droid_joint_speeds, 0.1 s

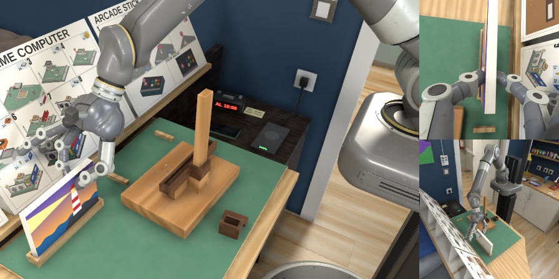R joints -22 43 6 94 35 37 -24, 616 404 142, 9 52 -85, 99 3 12, 9, tips 0 -17 175, 30 115 165, 0 16 177, -30 114 166. Torso joints 831. Base. Camera 128 803 709, 35 -71 -61, -87 -49 8

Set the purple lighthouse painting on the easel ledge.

[-0.02, -0.09, -0.06, 0.00, 0.01, 0.17, -0.32, 1.00, 0.000, 0.000, 0.000, 0.000, -0.024, 0.012, 0.000, 0.000, 0.000, 0.000, -0.011, 0.009, 0.000, 0.000, 0.000, 0.00]
